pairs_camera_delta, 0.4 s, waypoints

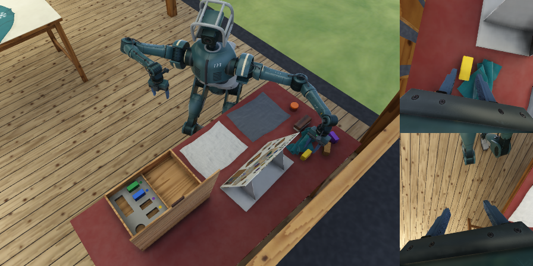R -235 -231 1740, 4 57 82, 94 25 -23, 76. L 626 86 1625, -24 72 65, -65 -61 44, 44. Base. Camera 1485, -3 -57 -82

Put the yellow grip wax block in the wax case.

L: position x=-9 y=+35 z=+30 rotation rx=+0.1 ry=-0.6 rz=-0.7 grip=-2 | base forward=+0 left=+0 turn_left=+0.0
